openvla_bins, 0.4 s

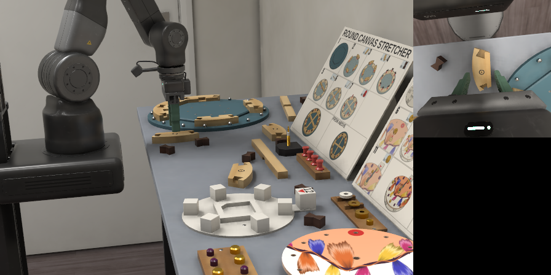R -82 -35 1772, 5 96 27, -15 -26 95, 56. Base. Camera 488, -5 -96 -27

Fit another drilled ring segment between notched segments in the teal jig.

129 141 131 128 128 128 130 128 128 128
